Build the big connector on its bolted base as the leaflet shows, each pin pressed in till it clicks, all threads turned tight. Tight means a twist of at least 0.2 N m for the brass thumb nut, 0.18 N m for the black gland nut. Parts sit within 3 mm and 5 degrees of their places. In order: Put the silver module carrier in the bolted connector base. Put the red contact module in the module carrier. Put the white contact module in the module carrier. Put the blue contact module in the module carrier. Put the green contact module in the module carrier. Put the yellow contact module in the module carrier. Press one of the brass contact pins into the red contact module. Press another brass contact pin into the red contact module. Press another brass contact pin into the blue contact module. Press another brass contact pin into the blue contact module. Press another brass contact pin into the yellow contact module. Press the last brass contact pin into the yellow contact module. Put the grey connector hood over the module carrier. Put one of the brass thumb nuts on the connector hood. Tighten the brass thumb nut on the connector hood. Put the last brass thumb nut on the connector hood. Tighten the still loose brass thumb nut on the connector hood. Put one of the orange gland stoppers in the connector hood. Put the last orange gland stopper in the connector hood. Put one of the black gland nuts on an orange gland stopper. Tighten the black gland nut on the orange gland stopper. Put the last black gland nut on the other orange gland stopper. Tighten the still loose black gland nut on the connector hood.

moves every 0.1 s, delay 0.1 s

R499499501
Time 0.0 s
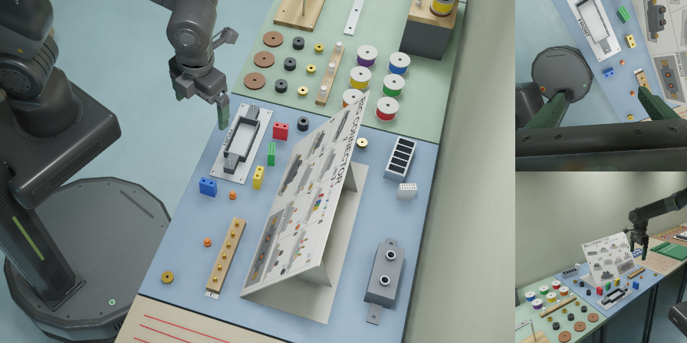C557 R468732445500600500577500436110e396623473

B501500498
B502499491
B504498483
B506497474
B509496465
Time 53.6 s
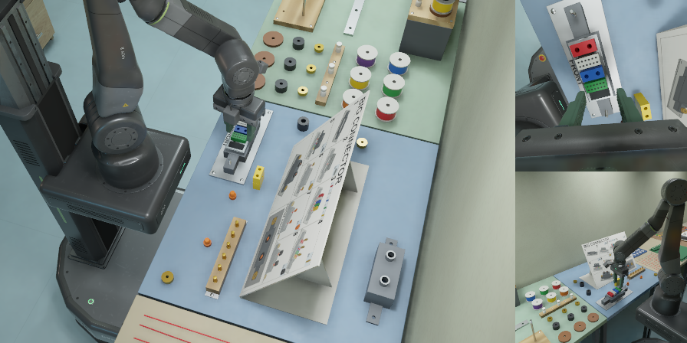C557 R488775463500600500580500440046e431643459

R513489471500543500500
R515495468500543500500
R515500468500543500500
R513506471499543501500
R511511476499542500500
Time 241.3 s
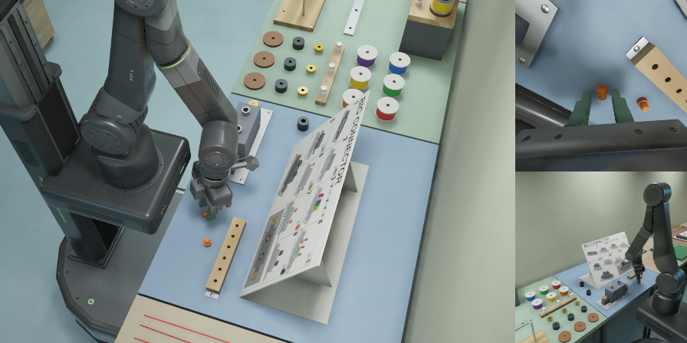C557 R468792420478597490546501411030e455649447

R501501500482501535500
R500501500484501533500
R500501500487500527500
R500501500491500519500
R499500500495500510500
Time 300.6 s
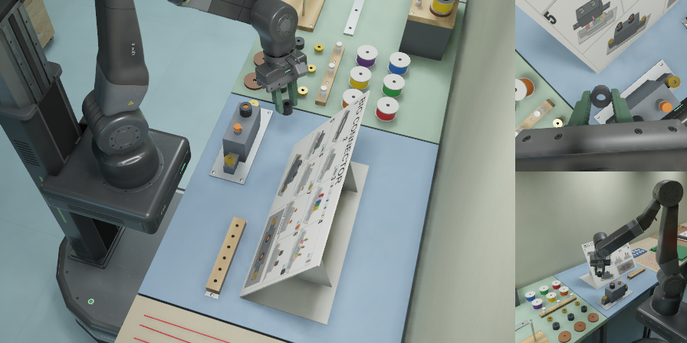C557 R508760472516597484428500431030e427643460

R452495485501459502500
R460505488500461501500
R470512491500466501500
R483515495499477501500
R492515498500487500500
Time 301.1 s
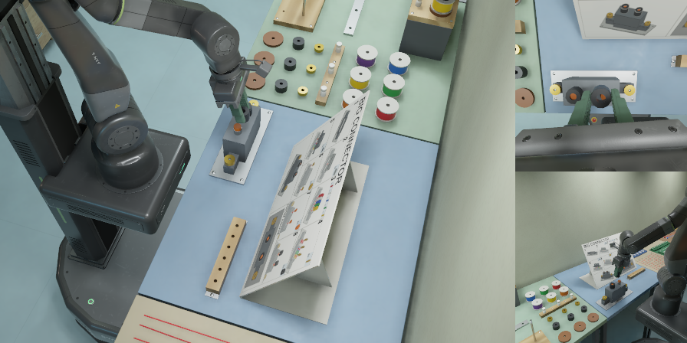C557 R486761465521598498488500401030e407643449

R498509500500494500500
R500503500
hold
hold
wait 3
R501501500
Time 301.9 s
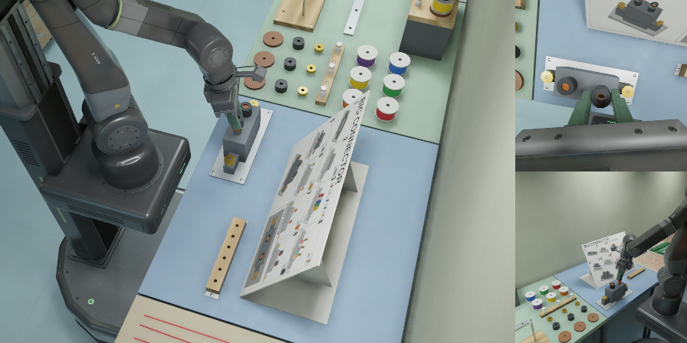C557 R485764465521598499496500400030e408643450

hold
hold
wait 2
R500502500
R500504500
R500505500
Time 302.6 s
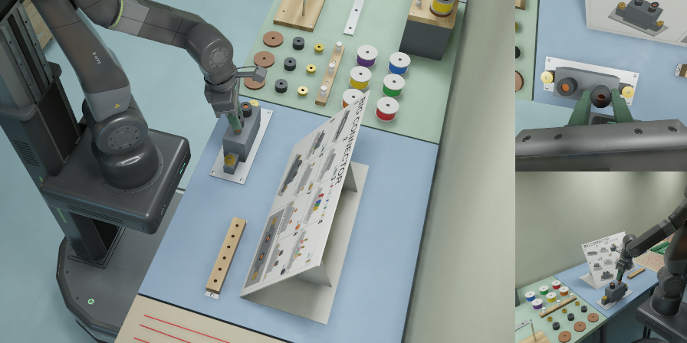C557 R485765465521598499496500400030e409643450

R500505500
R500506499
R500506499
R500505500
R500505500
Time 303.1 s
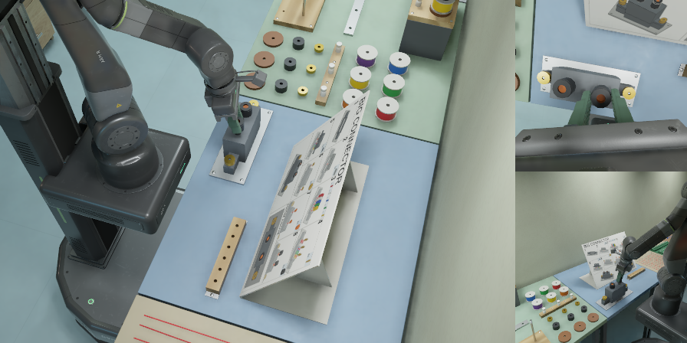C557 R485768465521598499496500400030e413643452

R500507500
R500500500
hold
hold
hold
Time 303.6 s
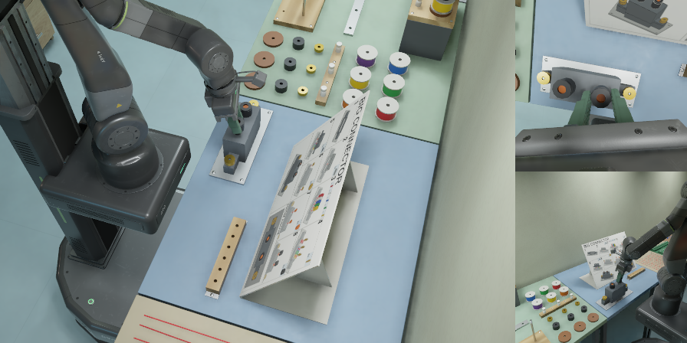C557 R485768465521598499496500400030e413643452

hold
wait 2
R500498500
hold
hold
R500500500499500499500
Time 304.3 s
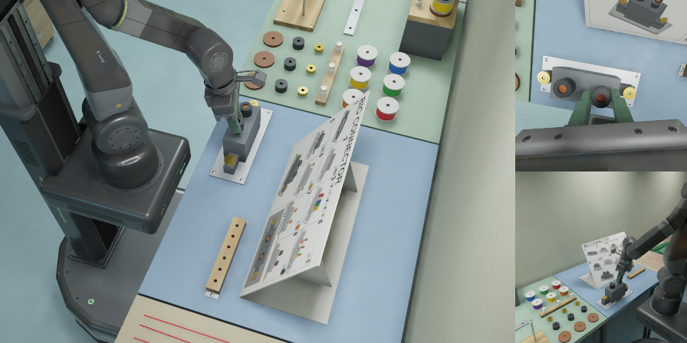C557 R485768465521598499496500400030e412643452

R500502500
R500504500
R500506499
R500506499
R500504500
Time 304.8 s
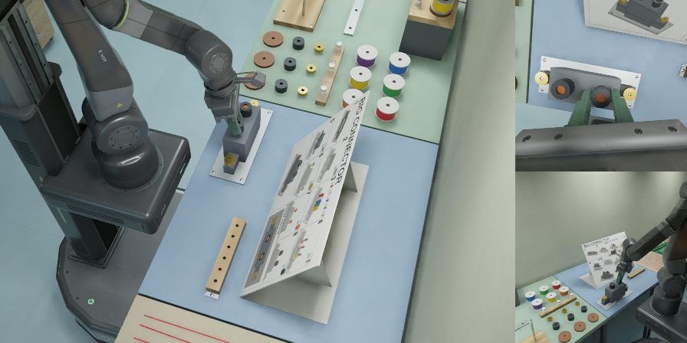C557 R485770465522597499496499400030e414643453

hold
hold
R500501500500500500512
hold
hold
hold
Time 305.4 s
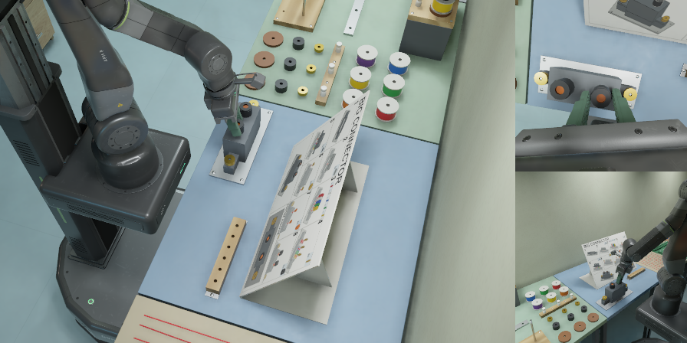C557 R485770465522597498496499400042e414643453

hold
hold
R501500499500489501500
R501499499500476502500
R500499500500466502500
R499499500499460503500
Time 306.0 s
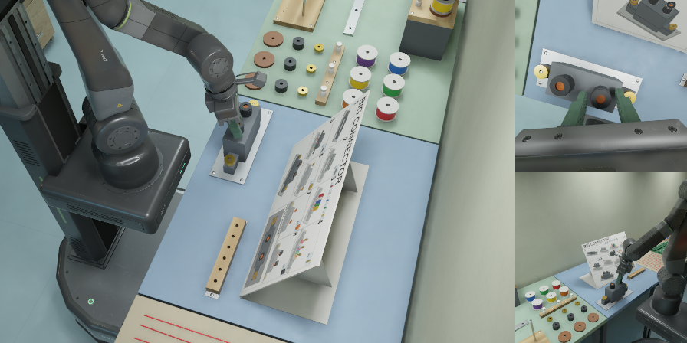C557 R485770465520598503519499402042e414643453

R500500500498457503500
R500500500498457503500
R500500500498457502500
R500499500498457502500
R500500500498456502500
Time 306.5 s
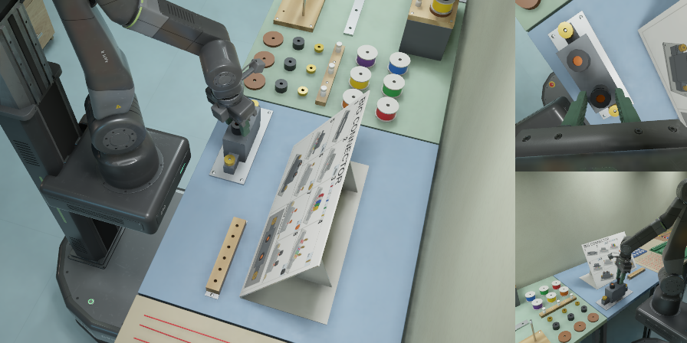C557 R485770465509599512583499444042e419643455

R500500500497456501500
R500500500497457500500
R499500500497457500500
R500500499497457500500
R500500499497457499500
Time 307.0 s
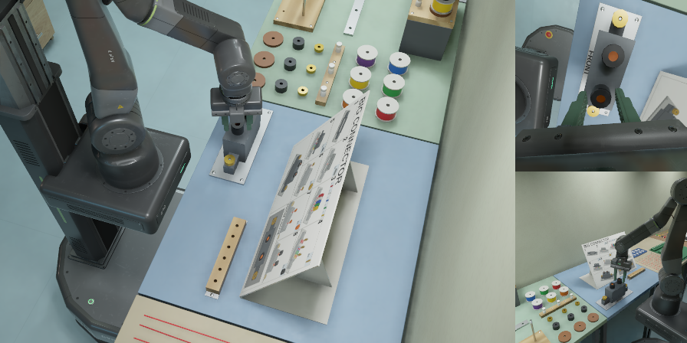C557 R485770465498600510598500522042e425643457

R499500500498457498500
R499501500498457498500
R500501500498457498500
R500501500498457498500
R500500500499457497500
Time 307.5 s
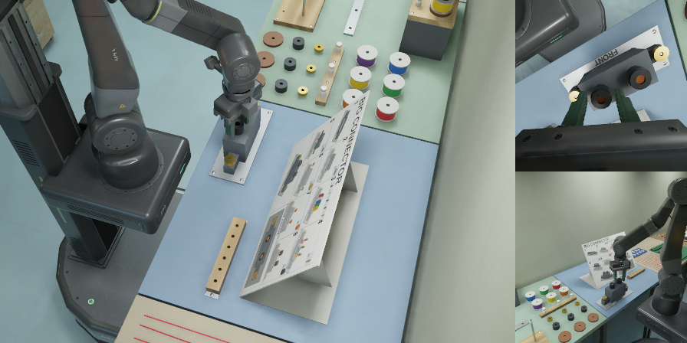C557 R485770465496600502552500586042e426643458

R500500499499459497500
R499500499500465498500
R499501500500473498500
R500501500500485499500
hold
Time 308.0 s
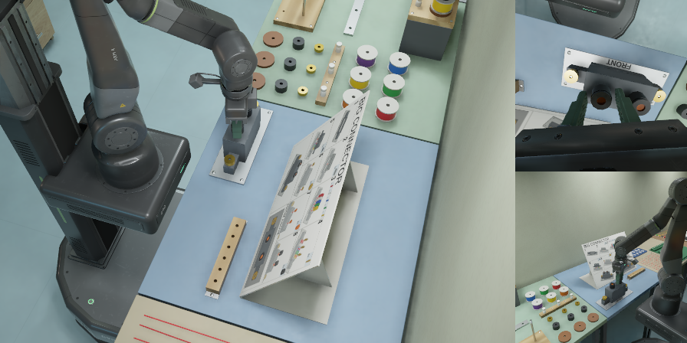C557 R485771465499600500494500600042e424643457

hold
hold
hold
R500499500500500499460
R501499500500500499460
R500500500500500500460
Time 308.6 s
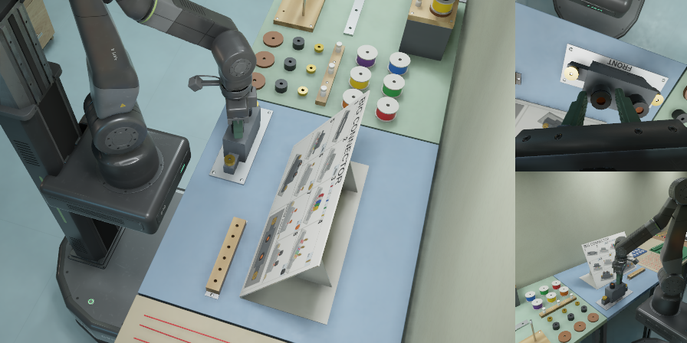C557 R485771465500600500490500599030e424643457

R500500500500500500470
hold
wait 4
R500501500500523500500
R500501500500546500500
R500501500500555500500
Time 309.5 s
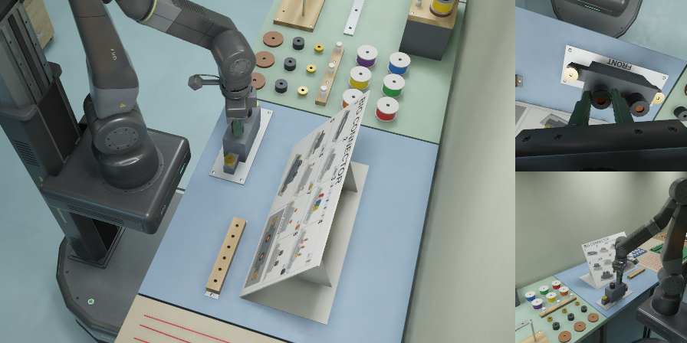C557 R485771465500600500512500599030e424643457

R500501500501555500500
R500501500501556500500
R500501500500556500500
R500501500500556500500
R500501500501556500500
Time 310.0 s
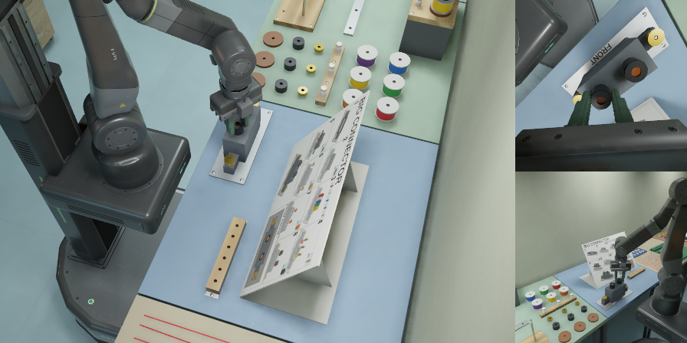C557 R485771465500600500591500541030e424643457

R500501500500556500500
R500501500500555500500
R500501500500555500500
R500501500500556500500
R500501500500556500500
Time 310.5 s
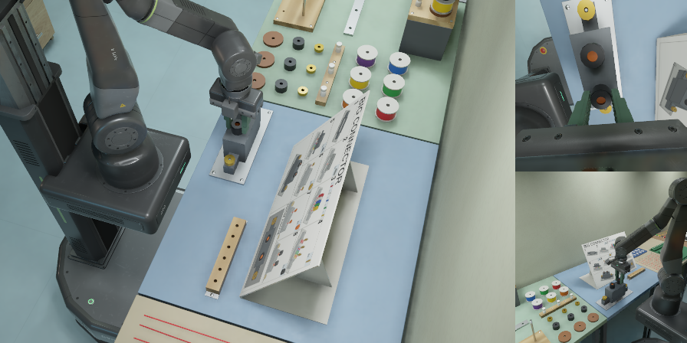C557 R485771465500600500588500452030e425643457

R500501500500556500500
R500501500500556500500
R500501500500555500500
R500501500500555500500
R500501500500556500500
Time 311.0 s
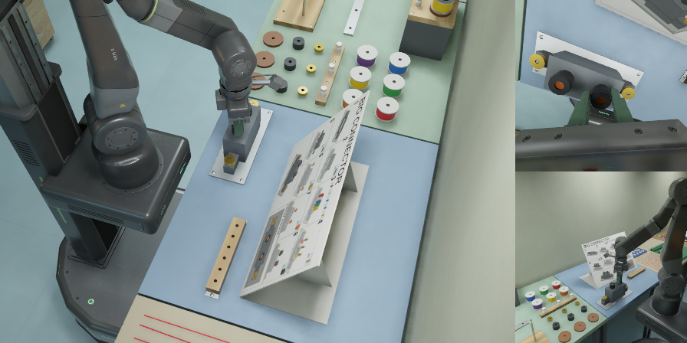C557 R485771465500600500505500400030e425643457

R500501500500556500500
R500501500500556500500
R500501500500556500500
R500501500500555500500
R500501500500555500500
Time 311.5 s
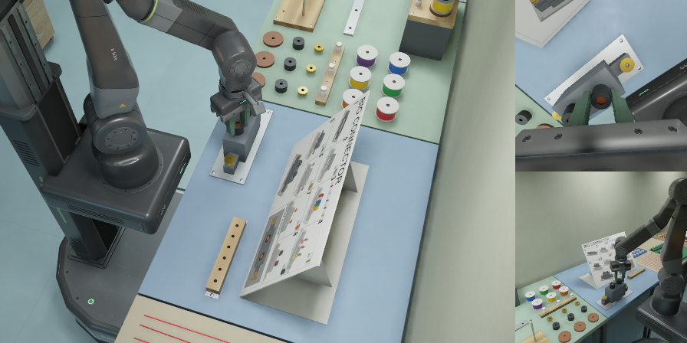C557 R485771465500600500412500453030e425643457

R500501500500556500500
R500501500500556500500
R500501500500556500500
R500501500500555500500
R500501500500552500500
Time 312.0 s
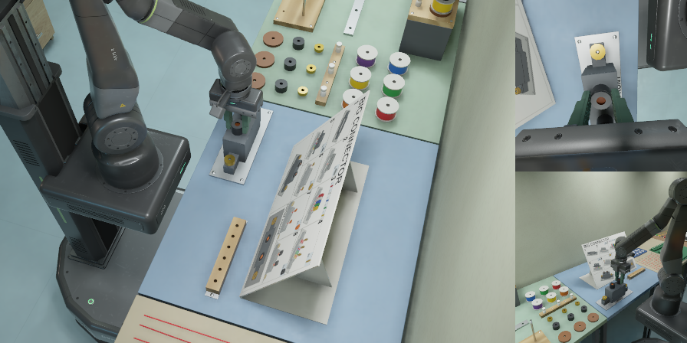C557 R485771465500600500414500551030e425643457

R500501500500533500500
R500501500500512500500
hold
hold
R500501500500500500510
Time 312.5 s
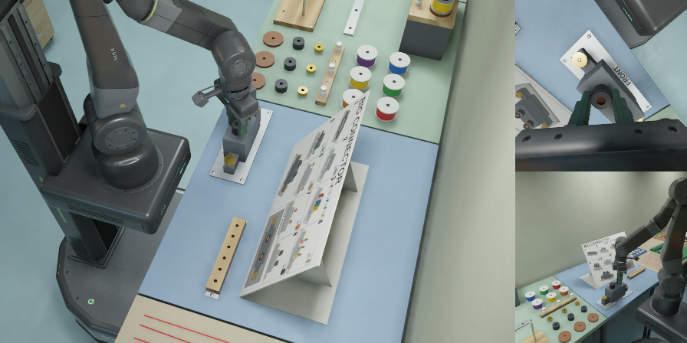C557 R485771465500600500441500580030e425643457

R500501500500500500506
hold
hold
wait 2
R500499499500488500500
R500499499500466500500
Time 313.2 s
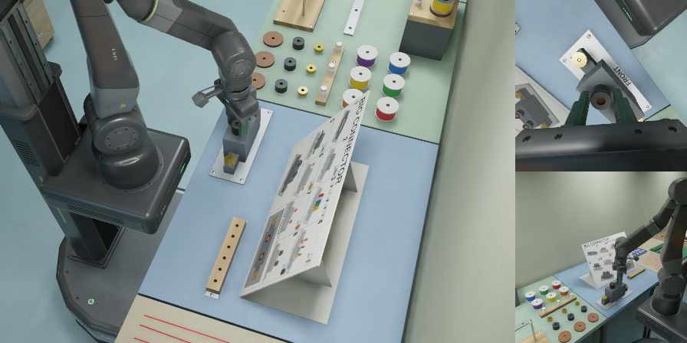C557 R485771465500600500441500580036e425643458

R500499500500450500500
R500499500500445500500
R500500500500444500500
R500500500500445500500
R500500500500445500500
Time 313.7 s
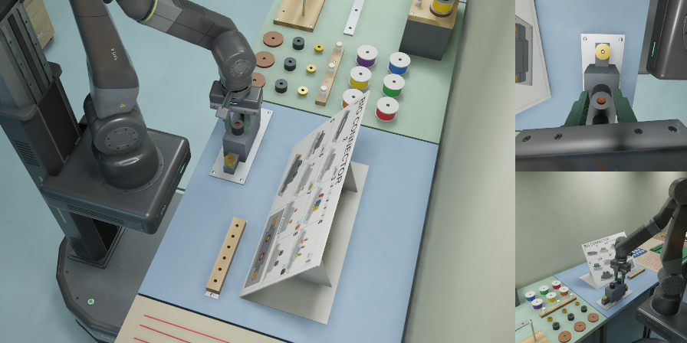C557 R485771465500600500400500498036e425643457

R500500500500445500500
R500500499500445500500
R500500499500445500500
R499500500500445500500
R499500500500444500500
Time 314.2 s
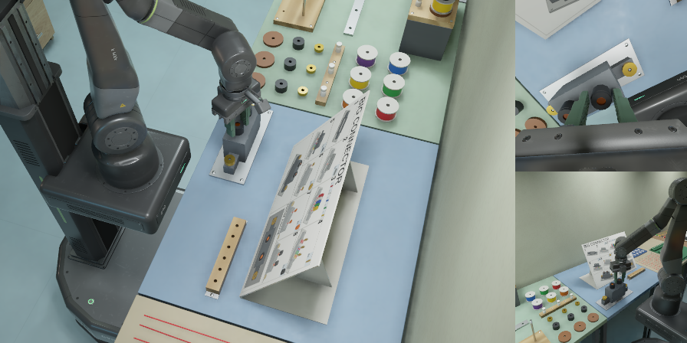C557 R485771465500600500449500414036e424643457

R500500500500444500500
R500500500500445500500
R500500500499445500500
R500499499499445500500
R500500499500445500500
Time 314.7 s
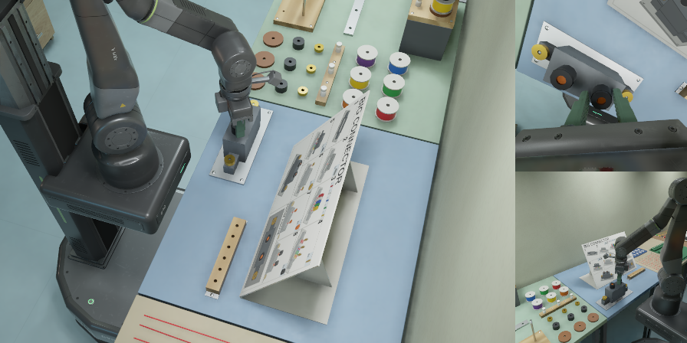C557 R485771465500600500548500412036e425643457

R500500500500445500500
R500500500500445500500
R500500500500445500500
R500500500500445500500
R500500500500445500500
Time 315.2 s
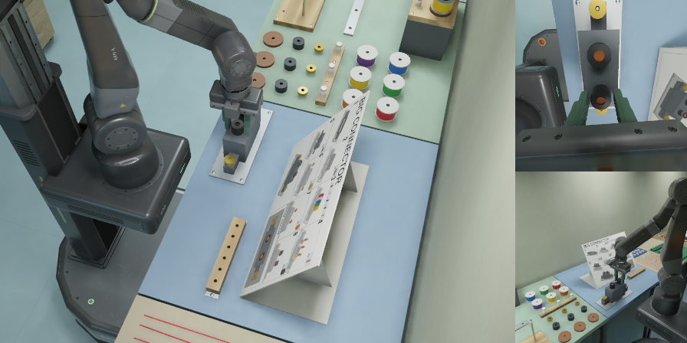C557 R485771465500600500600500496036e425643457

R500499499500444500500
R500499499500444500500
R500500500500445500500
R500500500500445500500
R499500500500445500500
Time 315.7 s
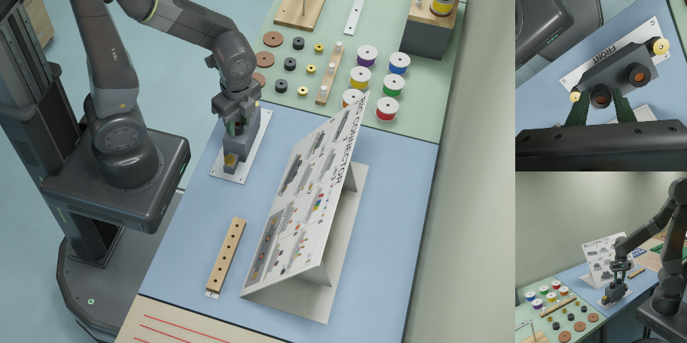C557 R485771465500600500555500583036e425643457

R499500500500445500500
R500500500500457500464
R500500499500479500500
hold
hold
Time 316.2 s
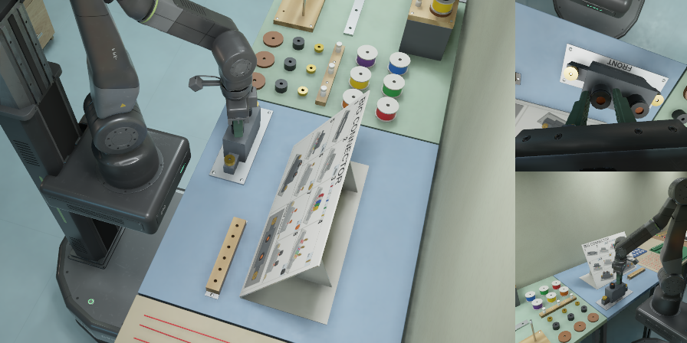C557 R485771465500600500488500599030e425643457

R500500500500513500500
R500500500500534500500
R500500500500549500500
R500500500500555500500
R500500500500556500500
